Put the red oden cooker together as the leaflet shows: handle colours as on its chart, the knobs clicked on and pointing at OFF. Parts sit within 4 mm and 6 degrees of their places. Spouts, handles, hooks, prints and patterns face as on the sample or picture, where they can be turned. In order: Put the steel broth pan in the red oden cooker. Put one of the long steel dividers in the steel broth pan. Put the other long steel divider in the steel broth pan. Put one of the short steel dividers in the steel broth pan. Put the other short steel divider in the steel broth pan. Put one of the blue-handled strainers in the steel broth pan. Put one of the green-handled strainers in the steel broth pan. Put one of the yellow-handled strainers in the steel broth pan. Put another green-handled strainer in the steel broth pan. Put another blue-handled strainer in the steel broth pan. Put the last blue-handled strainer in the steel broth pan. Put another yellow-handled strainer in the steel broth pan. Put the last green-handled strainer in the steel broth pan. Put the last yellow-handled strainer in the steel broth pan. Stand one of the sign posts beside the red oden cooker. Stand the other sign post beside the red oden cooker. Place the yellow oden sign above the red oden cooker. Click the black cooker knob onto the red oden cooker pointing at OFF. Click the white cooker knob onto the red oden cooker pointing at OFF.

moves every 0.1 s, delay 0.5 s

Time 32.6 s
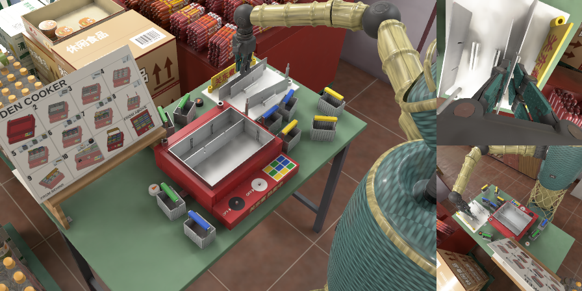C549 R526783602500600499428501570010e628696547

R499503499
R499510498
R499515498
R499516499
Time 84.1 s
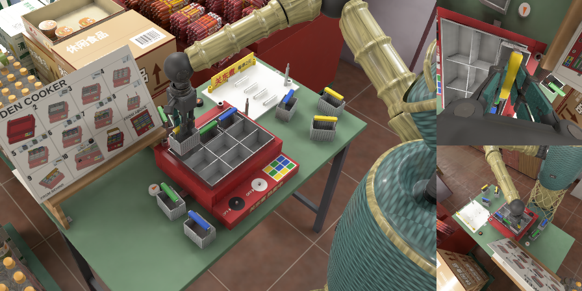C549 R473755492501600500429500571016e583662524

R501520500
R501522500e495511503
R501526499e495514504
R501527499e495513503
R501524500e495511502
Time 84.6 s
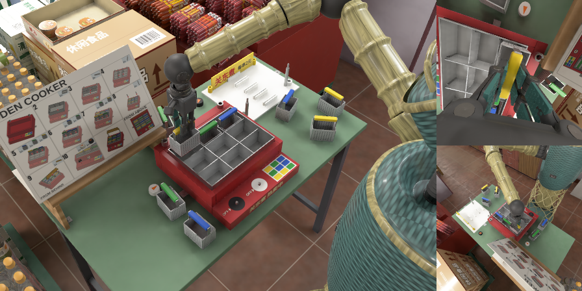C549 R473758492500600500430500571016e583663524

R501519500e496509502
R501513500
R501509500
hold
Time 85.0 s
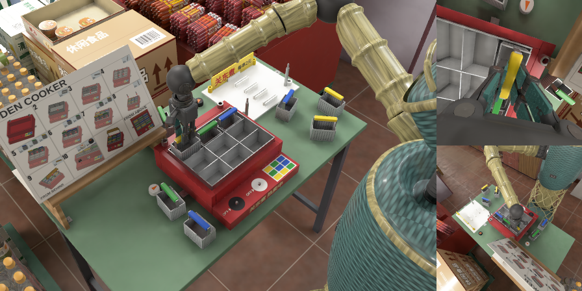C549 R474768492500600500430500571016e581667525

R500502499
hold
R500502500
R500500500500500500500
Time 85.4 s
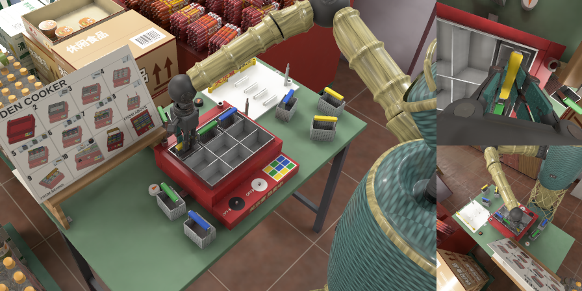C549 R474776492500600500430500571016e579671526

hold
hold
hold
R500500500500500500516
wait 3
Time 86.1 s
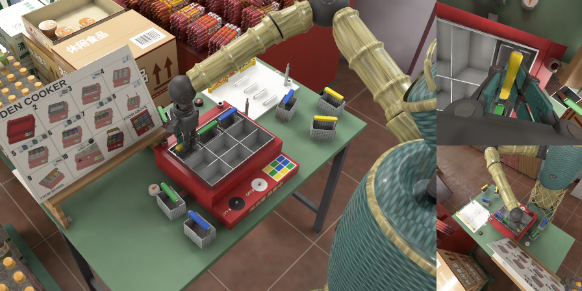C549 R474776492500600500430500571016e579671526

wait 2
R500499499
R500490499
R500478499
R499470497e507487498
R498470492500499500510e504488497
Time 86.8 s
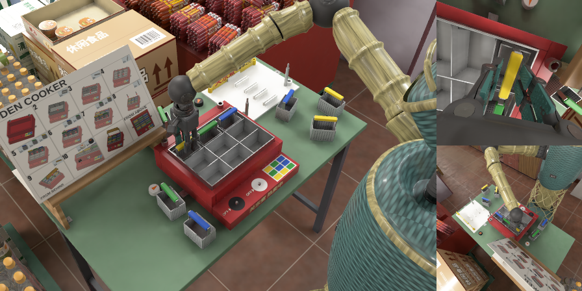C549 R474776492500600500430500571032e579671526

R496484483500491500500e496494495
R492498474500482500500e488501494
R491507471500475500500e484508494
R492509473500471500500e484511495
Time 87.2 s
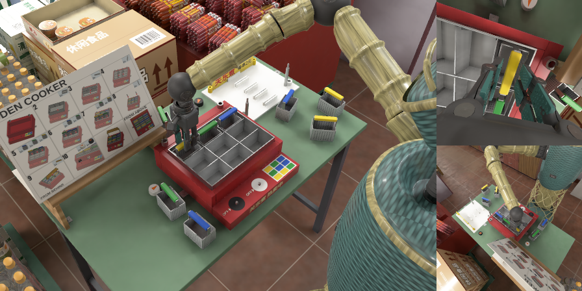C549 R474772492500600500430500571032e580669525

R494510473500469500500e484513496
R493510474500468500500e484513496
R493510474500468500500
R493510473500469500500
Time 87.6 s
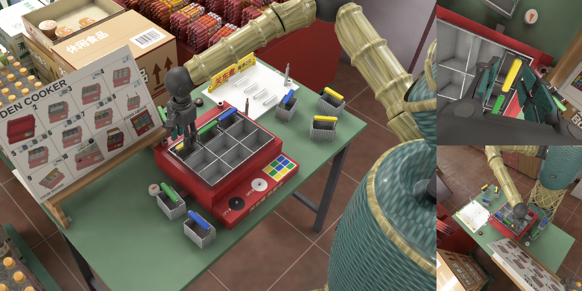C549 R472764485500600500421500561042e578666523

R493509473500469500500e484513494
R493510474500469500500
R493510474500468500500
R492510474500469500500e484512492
